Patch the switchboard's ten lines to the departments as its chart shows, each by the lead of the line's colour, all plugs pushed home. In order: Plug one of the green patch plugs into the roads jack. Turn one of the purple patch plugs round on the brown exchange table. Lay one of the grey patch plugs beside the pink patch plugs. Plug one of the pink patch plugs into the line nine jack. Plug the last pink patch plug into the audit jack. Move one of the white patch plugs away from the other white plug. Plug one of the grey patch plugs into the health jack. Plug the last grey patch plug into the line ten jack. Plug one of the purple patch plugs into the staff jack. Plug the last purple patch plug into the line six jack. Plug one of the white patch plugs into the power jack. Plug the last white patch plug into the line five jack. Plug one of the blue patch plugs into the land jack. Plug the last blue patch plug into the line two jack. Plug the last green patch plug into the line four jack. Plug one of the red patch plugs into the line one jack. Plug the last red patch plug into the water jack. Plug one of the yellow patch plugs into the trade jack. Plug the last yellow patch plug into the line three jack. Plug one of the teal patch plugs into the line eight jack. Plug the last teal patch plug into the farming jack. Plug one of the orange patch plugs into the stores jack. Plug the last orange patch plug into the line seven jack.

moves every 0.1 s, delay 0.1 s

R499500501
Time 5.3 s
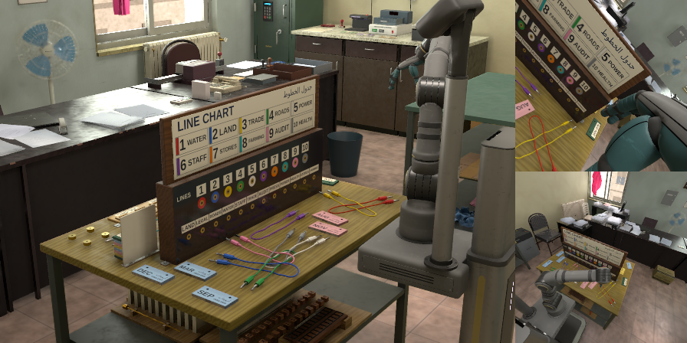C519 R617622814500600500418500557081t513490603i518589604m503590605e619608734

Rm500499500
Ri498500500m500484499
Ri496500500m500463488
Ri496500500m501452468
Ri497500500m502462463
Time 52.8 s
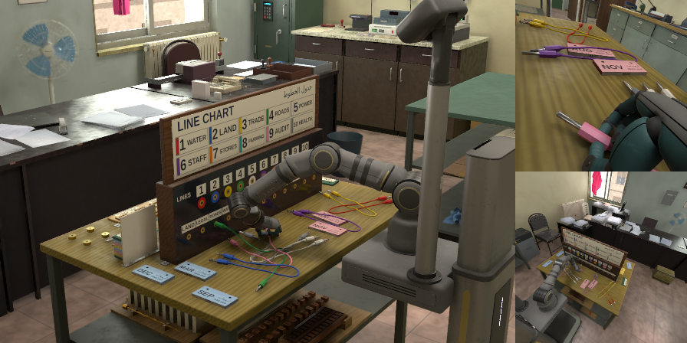C519 R504736775493587549599500513002t514529589i515549591m505536558e547655732

R501476486500495500500t504524483i506476480
R501470482500494500500
R500463479501493500500m500500498
R499459477501491501500
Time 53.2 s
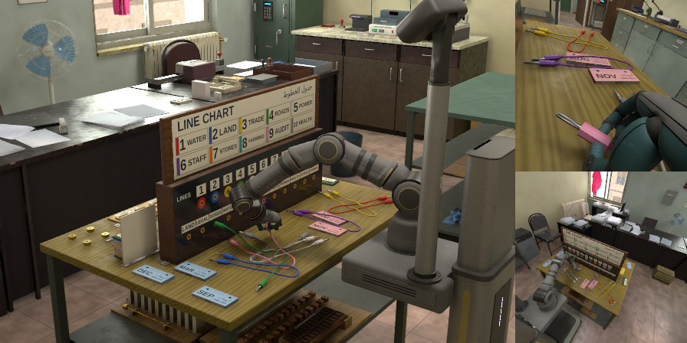C519 R504726769489586549598500520002t514529589i515549591m505536555e549645729

R497456475502490501500
R497454475502489500500m500501498
R496453476502490500500
R496451478503490501500
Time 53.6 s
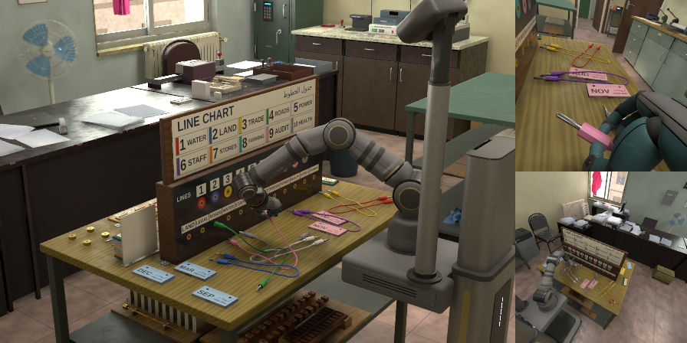C519 R503710760482585549594500533002t514529589i515549591m505537553e555633724

R496450480504491502500
R496448481505491502500
R495446483505491503500
R494445484505491503500
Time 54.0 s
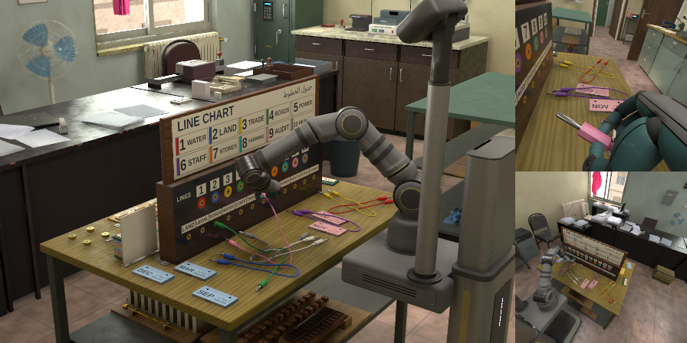C519 R501691753474582551590501544002t514529589i515549591m505537553e563624719

R495445486506492504500
R495445486506492504500
R495444486506492504500
R494444485506492503500
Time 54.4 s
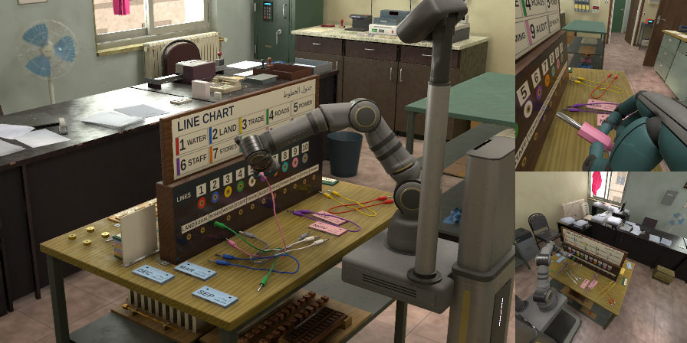C519 R499671747464577554585502553002t514529589i515549591m505537553e570618715

R495445486506492503500
R495448487506492503500
R496453489505493503500
R496461490505494503500
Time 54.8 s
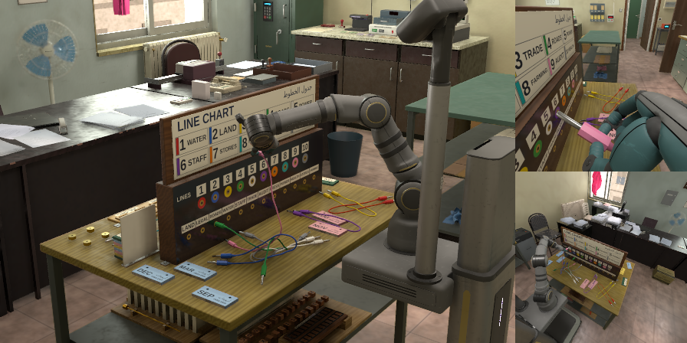C519 R496652742456571555579501561002t514529589i515549591m505537553e574615712

R497471493
R498480496502497502500
R499489498501499501500
hold
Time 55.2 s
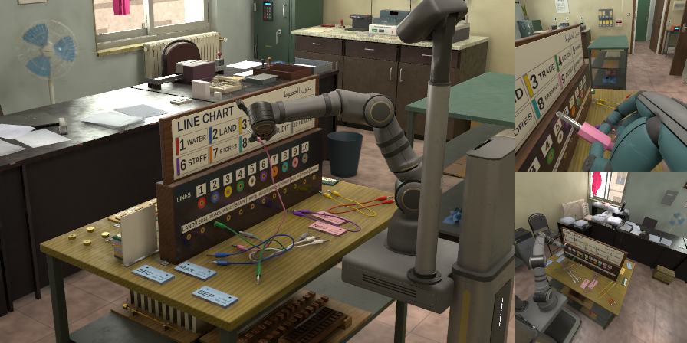C519 R495643740452568555576501565002t514529589i515549591m505537553e576614710

hold
hold
hold
hold
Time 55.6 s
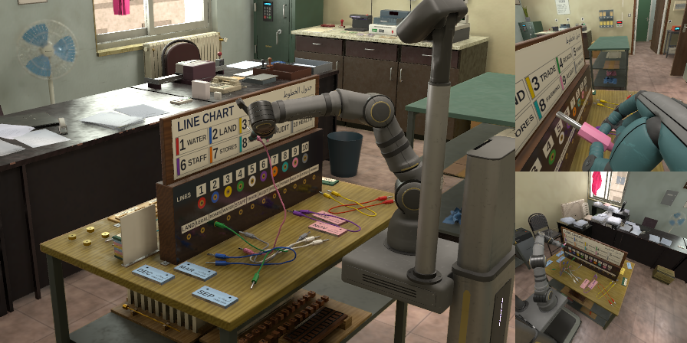C519 R495643740453568556577501564002t514529589i515549591m505537553e575615710

R501500502
R501500503
hold
hold
hold
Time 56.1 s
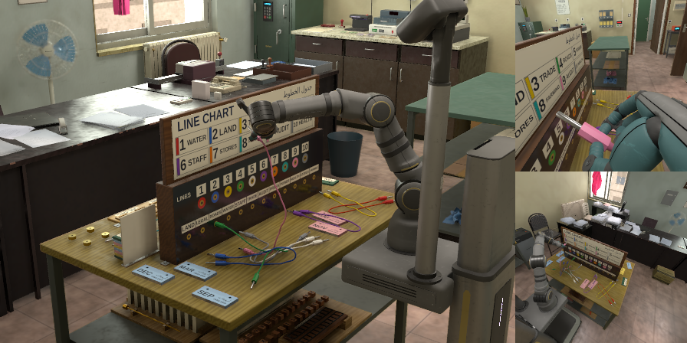C519 R495643740453568556577501564002t514529589i515549591m505537553e576614710

R501495501500499500500
R501490502501499501500
R502480503502499502500
R503473504503499503500
R504463505504498503500
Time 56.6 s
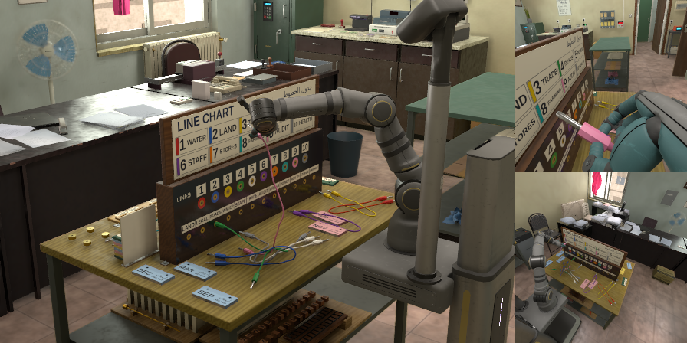C519 R496639741451567556576501565002t514529589i515549591m505537553e577614710

R505457507505498504500
R507454509506498504500
R509455511506498505500
R511457514505498504500
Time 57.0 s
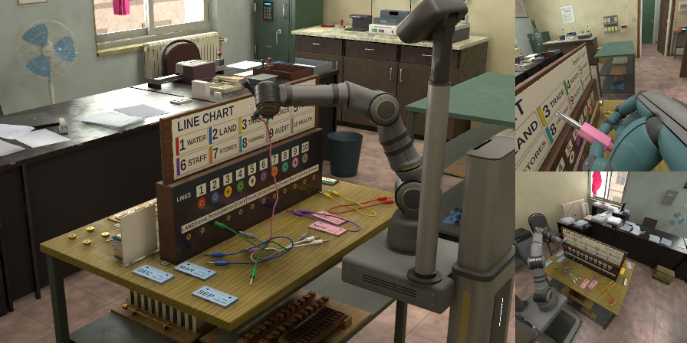C519 R497624743447561559574500567002t514529589i515549591m505537553e580612710

R513458516504498504500
R515460517504498504500
R516462517504498504500
R515467516504499503500
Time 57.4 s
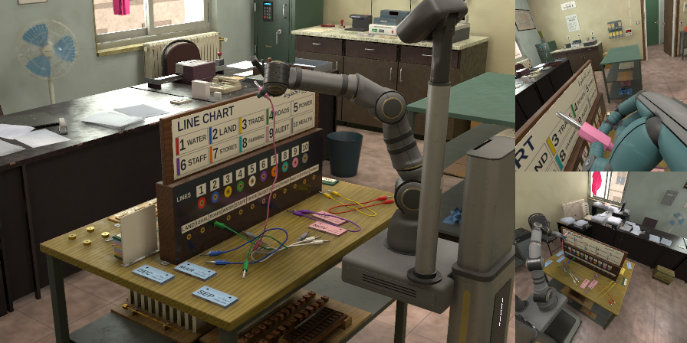C519 R502609748442555561572500569002t514529589i515549591m505537553e585611710

R512472514503499502500
R508480510502499502500t504524484i506476479
R506485507
R504492504
